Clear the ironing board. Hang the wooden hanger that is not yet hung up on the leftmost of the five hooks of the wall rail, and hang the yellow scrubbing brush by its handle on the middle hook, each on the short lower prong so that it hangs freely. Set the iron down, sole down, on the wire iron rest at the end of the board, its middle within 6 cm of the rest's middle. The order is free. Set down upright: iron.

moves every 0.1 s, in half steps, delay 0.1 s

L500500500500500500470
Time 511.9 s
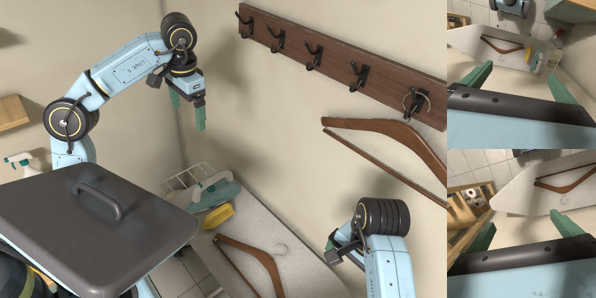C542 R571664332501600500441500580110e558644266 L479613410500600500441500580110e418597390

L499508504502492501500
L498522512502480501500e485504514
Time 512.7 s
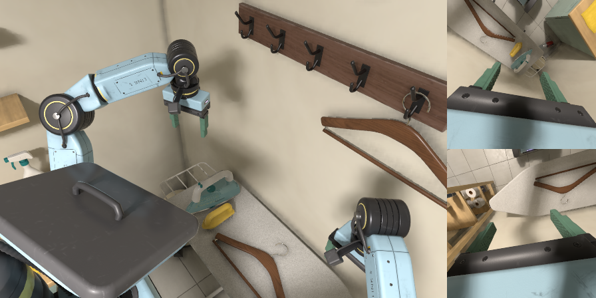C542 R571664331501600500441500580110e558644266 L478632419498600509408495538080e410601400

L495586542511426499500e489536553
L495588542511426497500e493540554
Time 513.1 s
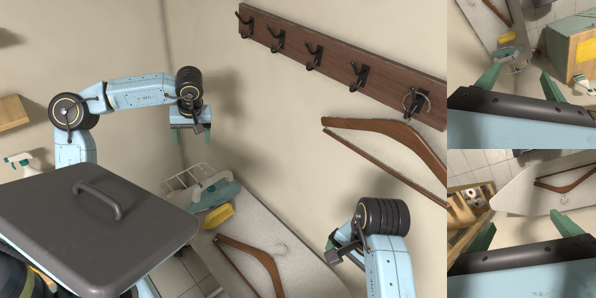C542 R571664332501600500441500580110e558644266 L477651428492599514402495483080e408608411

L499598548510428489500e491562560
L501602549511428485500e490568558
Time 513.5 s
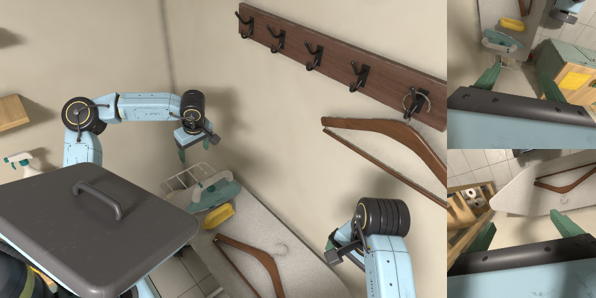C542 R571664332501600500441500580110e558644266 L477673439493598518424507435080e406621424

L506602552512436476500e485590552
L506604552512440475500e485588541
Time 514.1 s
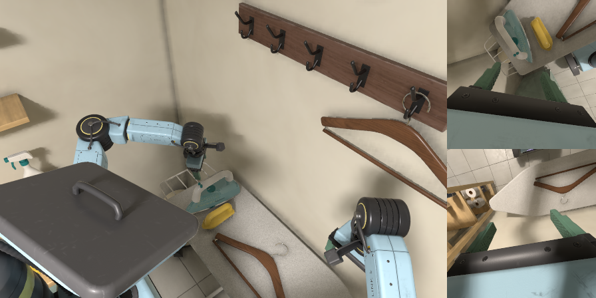C542 R571664331501600500441500580110e558644266 L479706456506595531486532406080e402647437

L511600556519450468500
L511598556519452466500e507554511
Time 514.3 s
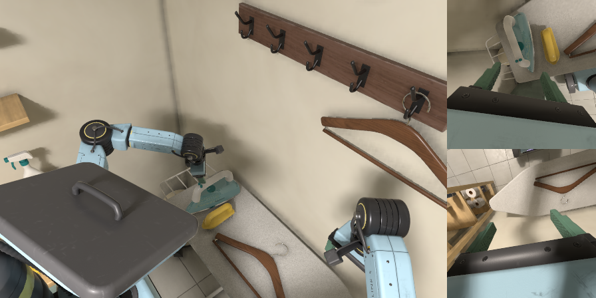C542 R571664332501600500441500580110e558644266 L481718463510592539508538408080e401653439

L511592552519456468500e510552509
L508580547517462472500
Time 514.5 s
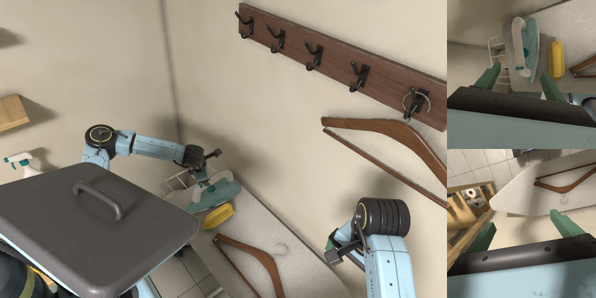C542 R571664331501600500441500580110e558644266 L482728469514587547529542414080e402659440

L509564538514470477500
L506546527510478482500
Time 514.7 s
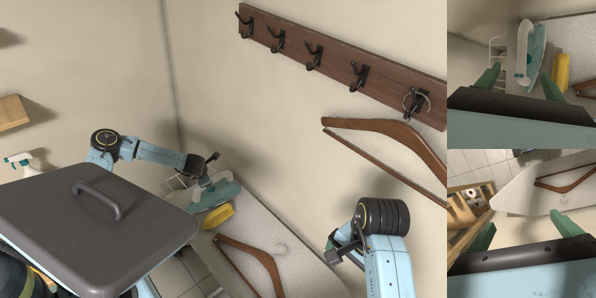C542 R571664332501600500441500580110e558644266 L483737473515583554545543421080e404664441

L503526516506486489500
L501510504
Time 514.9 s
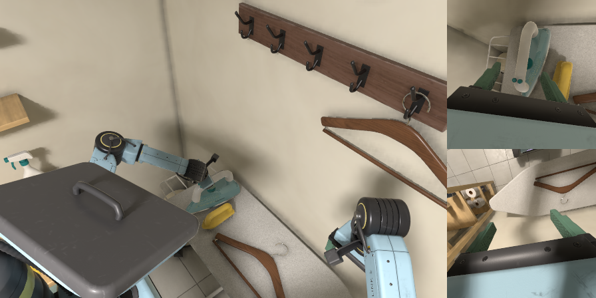C542 R571664332501600500441500580110e558644266 L483741476515580558554542427080e406667441

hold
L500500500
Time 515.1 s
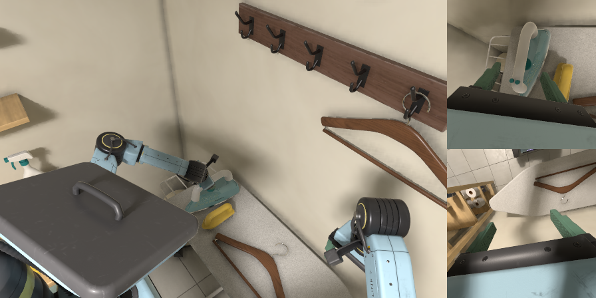C542 R571664332501600500441500580110e558644266 L483742476516580558554542427080e406668441

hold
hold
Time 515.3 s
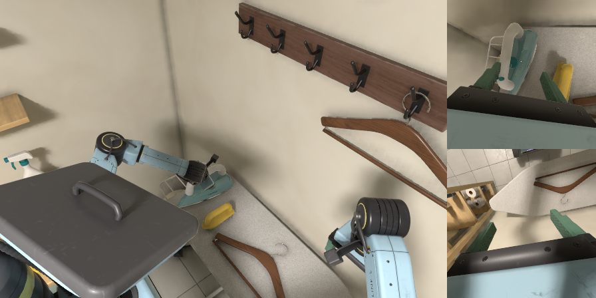C542 R571664331501600500441500580110e558644266 L483742476516580558554542427080e406668441

L487500513
L475500526
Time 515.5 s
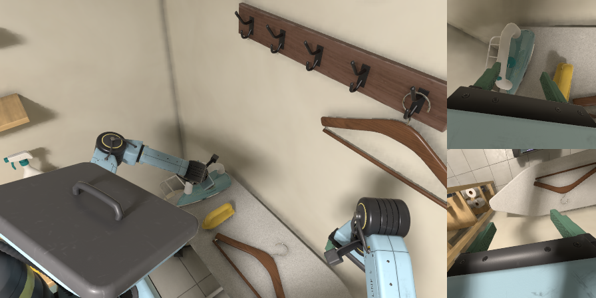C542 R571664331501600500441500580110e558644266 L482742477515580558554542427080e405668441

L466502533
L464502535
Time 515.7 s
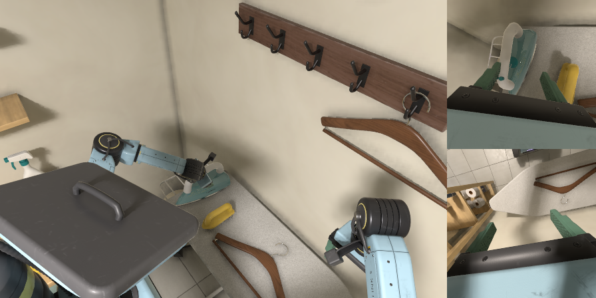C542 R571664331501600500441500580110e558644266 L480742480516580558554542427080e404668441

L470502528
L479500520
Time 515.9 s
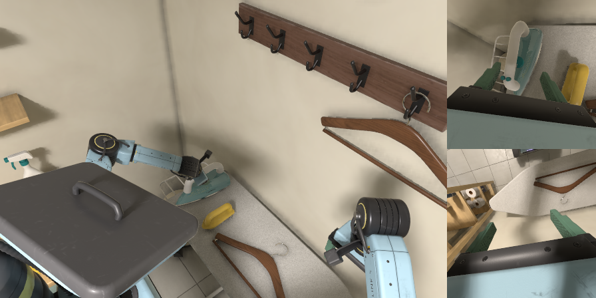C542 R571664332501600500441500580110e558644266 L476742484516580558554542427080e400668440

L490500511
hold
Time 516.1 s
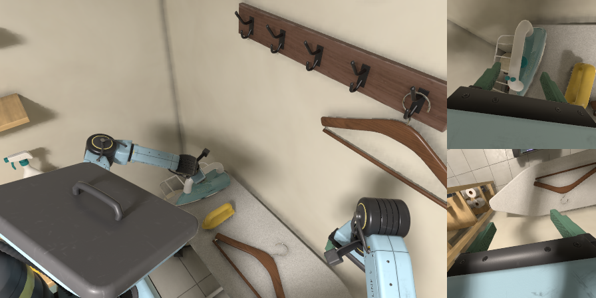C542 R571664331501600500441500580110e558644266 L474742486516580558554542427080e398669440

hold
L498518518
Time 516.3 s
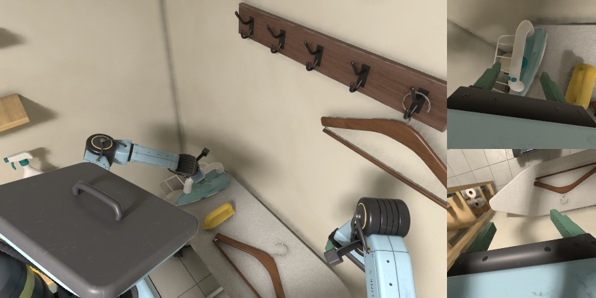C542 R571664332501600500441500580110e558644266 L474742486516580558554542427080e398669440

L496538539500498500500
L497548547
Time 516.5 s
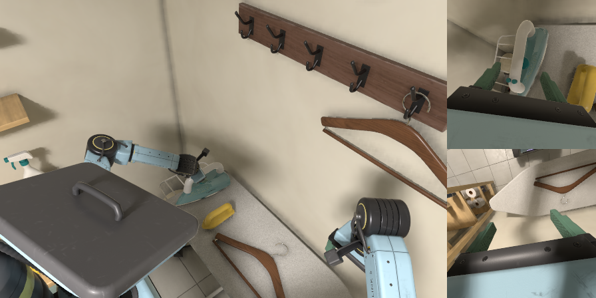C542 R571664331501600500441500580110e558644266 L474744488515580558554542427080e398669440

L502548547e532512504
L504546539e535512503
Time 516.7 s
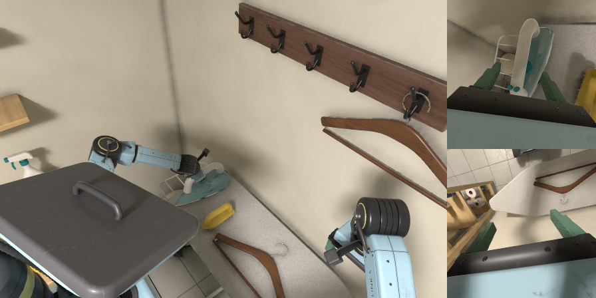C542 R571664332501600500441500580110e558644266 L474750494515580558555542428080e401671441

L505540531
L503532524
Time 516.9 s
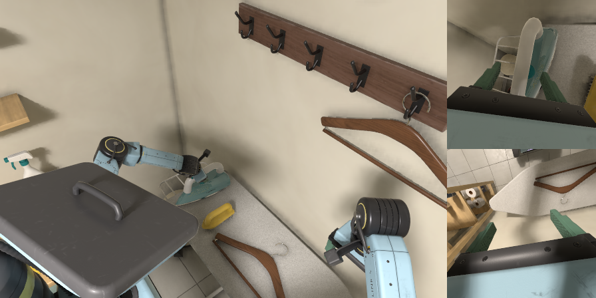C542 R571664331501600500441500580110e558644266 L475755498515580558555542428080e405673441

L503522518
L504512508
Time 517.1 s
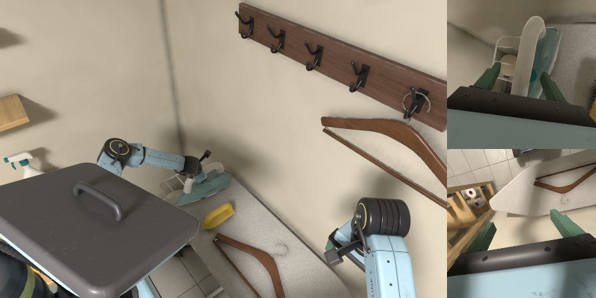C542 R571664332501600500441500580110e558644266 L475758500515580558555542428080e408675441

hold
hold
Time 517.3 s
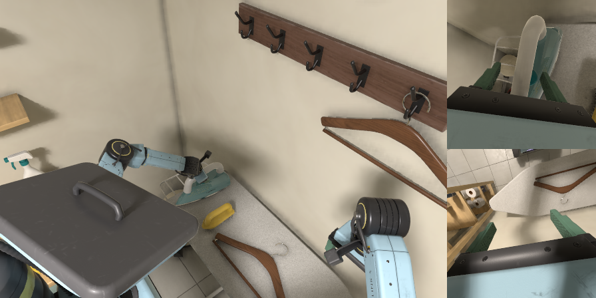C542 R571664332501600500441500580110e558644266 L475759501515580558555542428080e409675441

L500500500500500500460
L499500502500500500460
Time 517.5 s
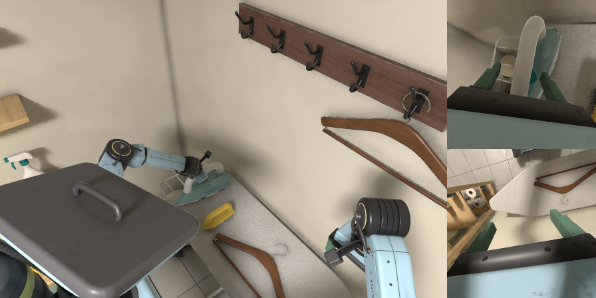C542 R571664331501600500441500580110e558644266 L475759501515580558555542428080e409675441

L500500500500500500460
L500500500500500500460
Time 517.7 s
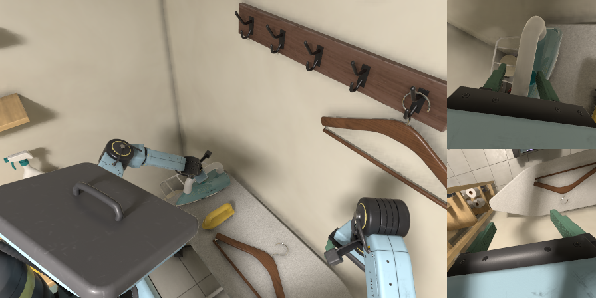C542 R571664332501600500441500580110e558644266 L475759501515580558555542428053e410675441

L498500499500500500460
L498500499500500500468
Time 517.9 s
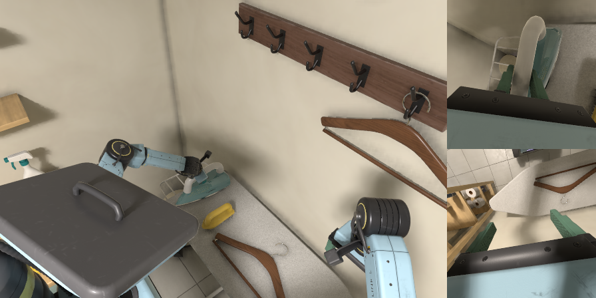C542 R571664331501600500441500580110e558644266 L475759501515580558555542428030e410675441

hold
hold
L493476510e484496499
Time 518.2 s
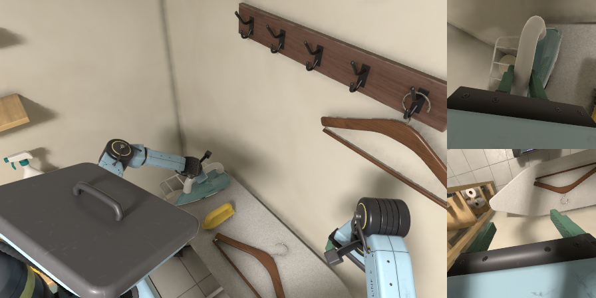C542 R571664332501600500441500580110e558644266 L475759501515580558555542428029e409675441

L484454522e473494500
L468446547e471488499
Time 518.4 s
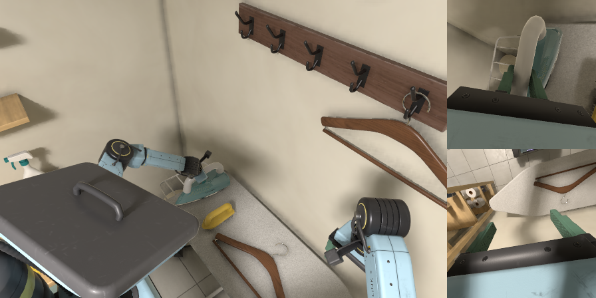C542 R571664332501600500441500580110e558644266 L475759501515581557554542427029e408676441

L457450562
L443468574
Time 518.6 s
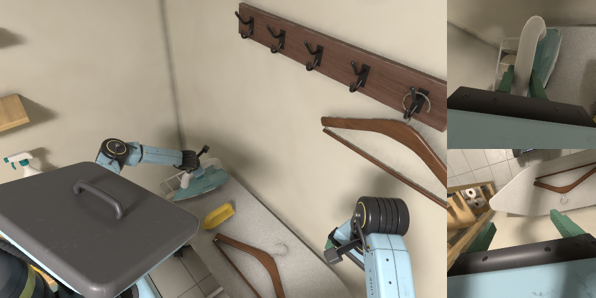C542 R571664332501600500441500580110e558644266 L470753508515581557555541427029e404674441

L444484576503498499500
L445496573
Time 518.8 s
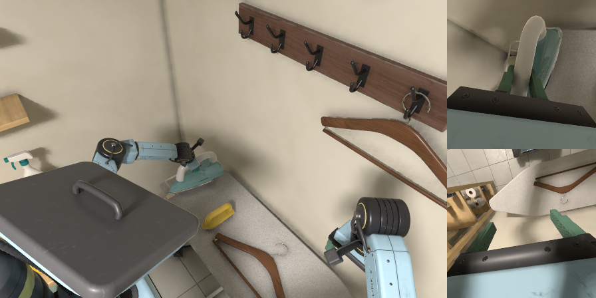C542 R571664332501600500441500580110e558644266 L464751516516581557555541427029e403675441

L455500561
L471514539
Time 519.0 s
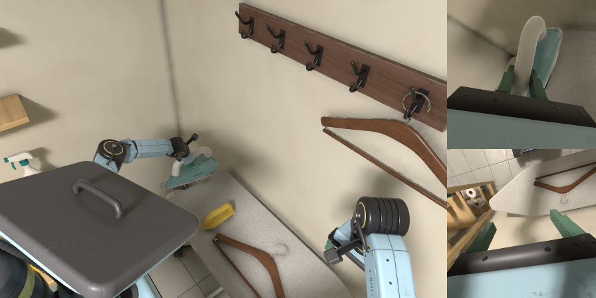C542 R571664332501600500441500580110e558644266 L459752523515580557555541428029e404676441

L483530520
L496538505
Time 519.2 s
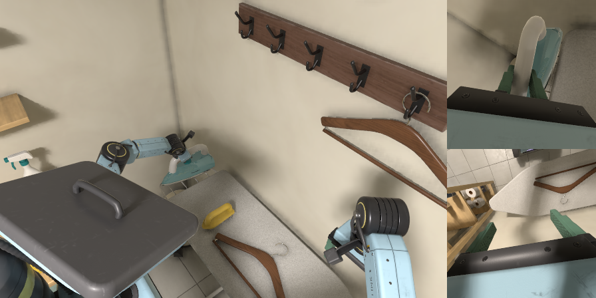C542 R571664332501600500441500580110e558644266 L456754528515580558555542428029e406679441

L500534500
L503524497
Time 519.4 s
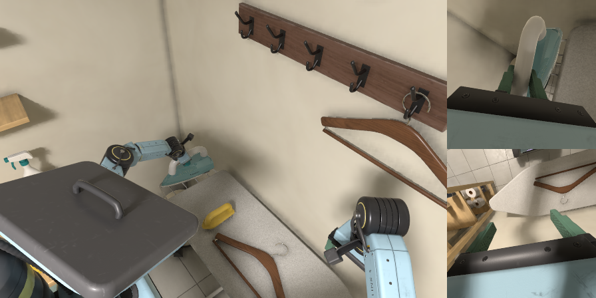C542 R571664332501600500441500580110e558644266 L455759529515580558556542428029e409682440

L499514496
hold
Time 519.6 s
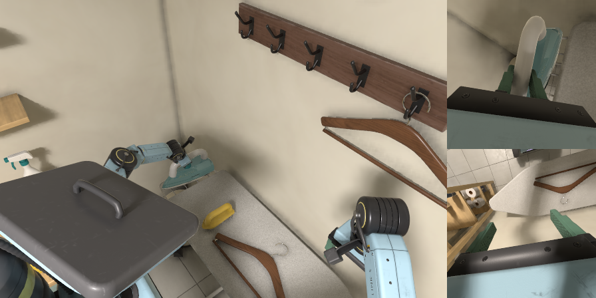C542 R571664332501600500441500580110e558644266 L455763529515580558556541428029e411685440

L499498497
hold
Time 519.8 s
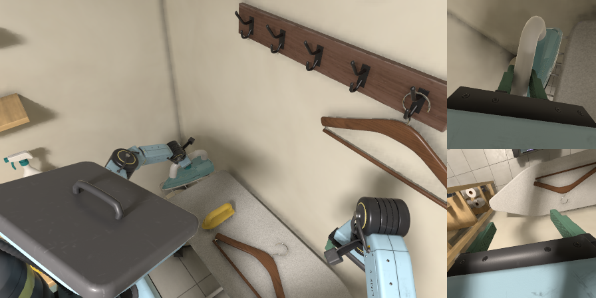C542 R571664332501600500441500580110e558644266 L455764529515580558555542428029e411685440

hold
L498504499499500502521
hold
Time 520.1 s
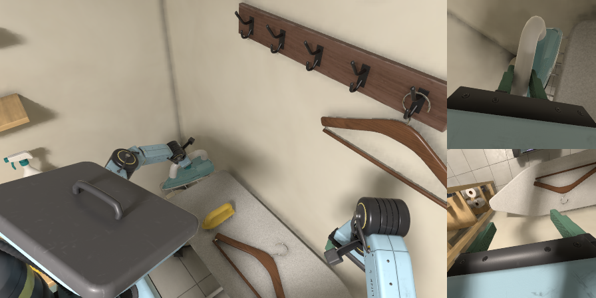C542 R571664332501600500441500580110e558644266 L455764529515580558555542428029e412686440

hold
hold
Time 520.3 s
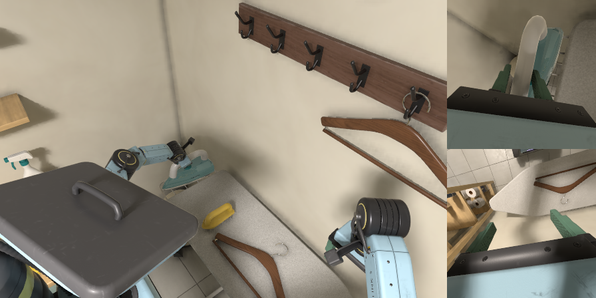C542 R571664331501600500441500580110e558644266 L455764529515580558555542428049e412686440

hold
hold
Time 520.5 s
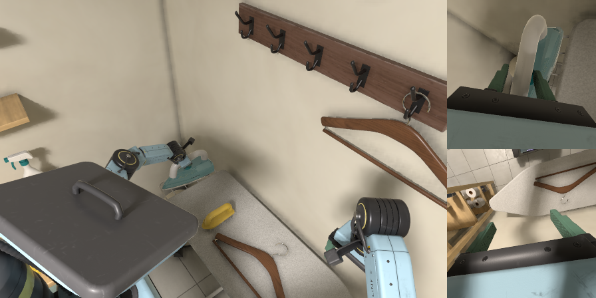C542 R571664332501600500441500580110e558644266 L455764529515580558555542428050e412686440

L497478482
L495456465501500498515
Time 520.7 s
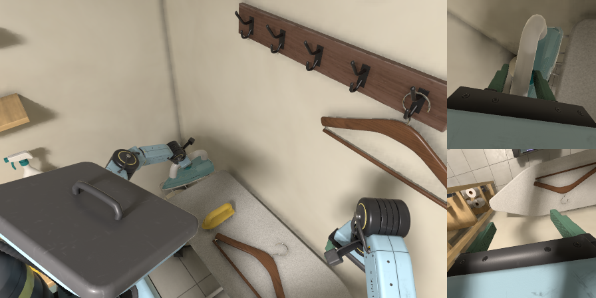C542 R571664331501600500441500580110e558644266 L455764528514580558555542428050e412686440

L493444449499500497500
L501448437497500495500
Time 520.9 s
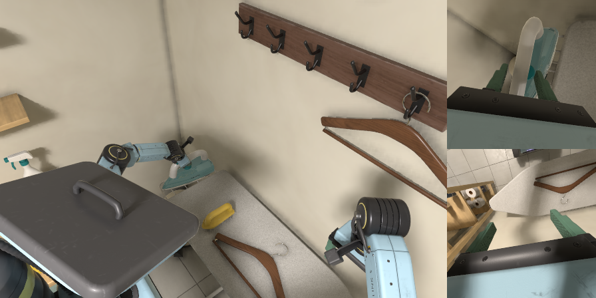C542 R571664332501600500441500580110e558644266 L454758524515580558555542428062e405681441

L519464422497502491500
L536484409494502486500e447482489
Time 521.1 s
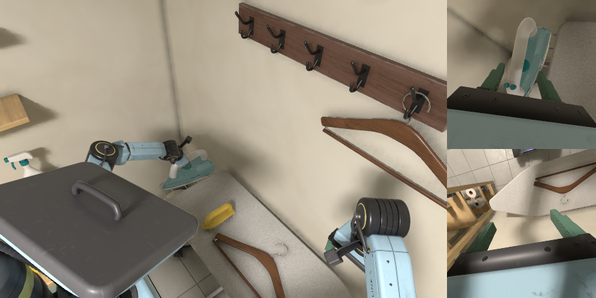C542 R571664331501600500441500580110e558644266 L456752514518580557556539427065e394675439

L546496401493502483500e461492490
L548500402492504480500e471498493
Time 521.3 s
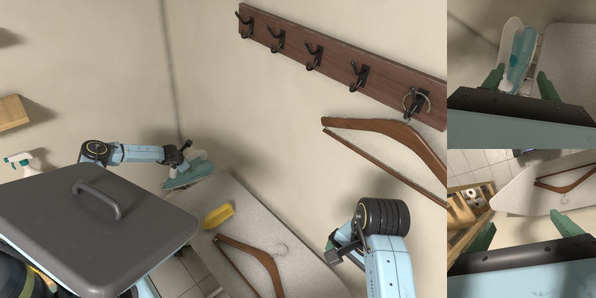C542 R571664332501600500441500580110e558644266 L459751506522580556558535426065e391674439

L550502403492504480500e477502493
L550500403493502481500e485502495
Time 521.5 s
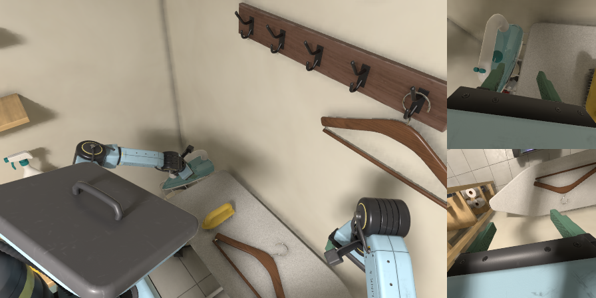C542 R571664331501600500441500580110e558644266 L466751493531580552559527424065e387674438

L548502402493502481500
L550502403492504480500
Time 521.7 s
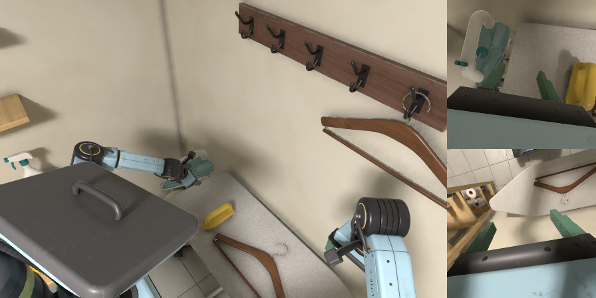C542 R571664332501600500440500580110e558644266 L471751482536578550561521423065e386675437

L548504404492504480500
L551506405493504481500
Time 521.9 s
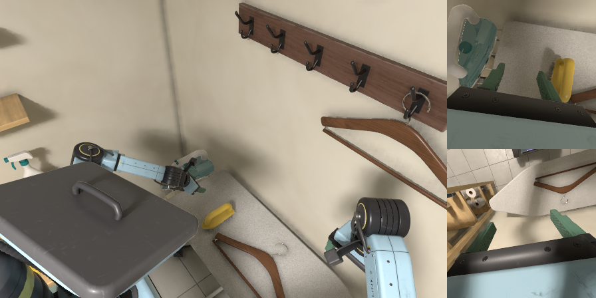C542 R571664331501600500441500580110e558644266 L475751474541578548561516422065e386675437

L555516408493504481500e523512507
L554524417493504481500e535514509
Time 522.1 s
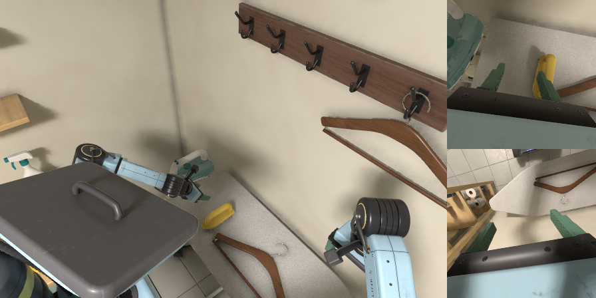C542 R571664331501600500441500580110e558644266 L480752463547575546561510421065e386677437

L544524434493502483500
L534520454494502487500
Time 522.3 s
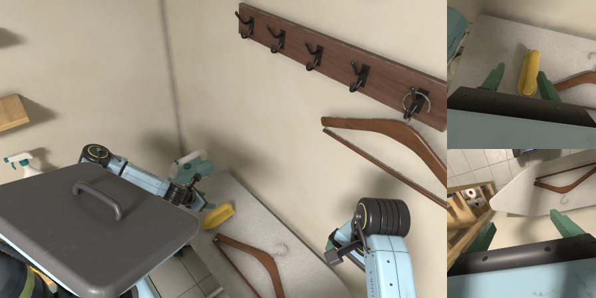C542 R571664331501600500441500580110e558644266 L486755455553573543560504420065e390678438

L518512476
hold
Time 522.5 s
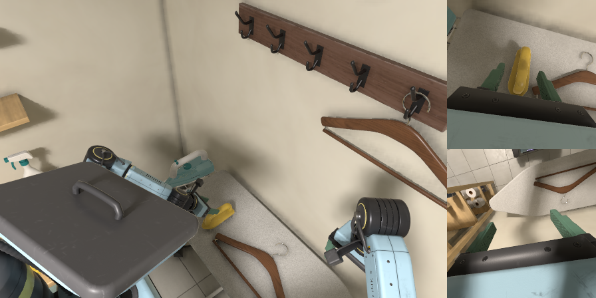C542 R571664332501600500441500580110e558644266 L489757451556572541560500420065e393680439

hold
hold
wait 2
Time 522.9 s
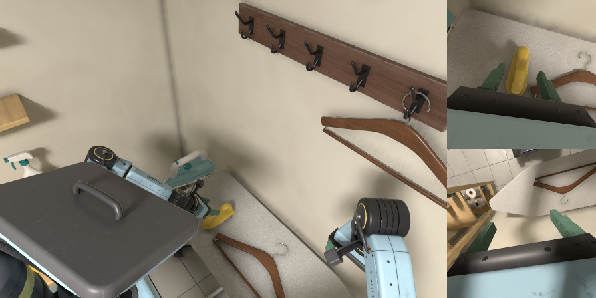C542 R571664331501600500441500580110e558644266 L489757450556572541560500420065e394681439

L499500502
hold
L499500502
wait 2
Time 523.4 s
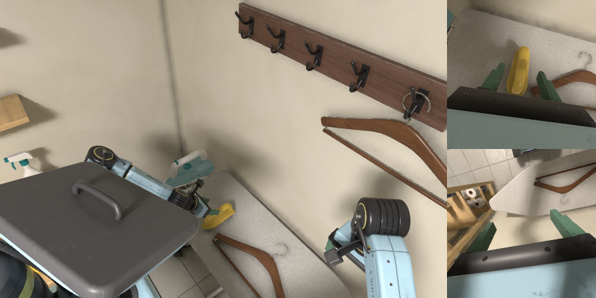C542 R571664331501600500441500580110e558644266 L489757451556572541560500420065e394681439

L506526502
L515550507e520540498
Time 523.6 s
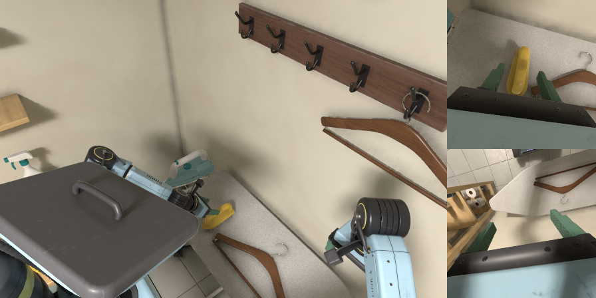C542 R571664331501600500441500580110e558644266 L489758451556572541560500420065e394681439

L520558509e511564491
L517550512e501572484
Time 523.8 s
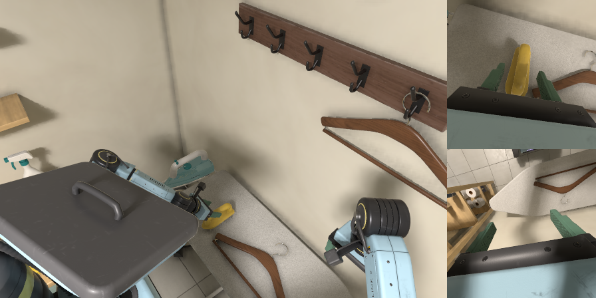C542 R571664331501600500441500580110e558644266 L491764452556572541560500420065e396685439

L511538510e499560483
L506528508e498542487
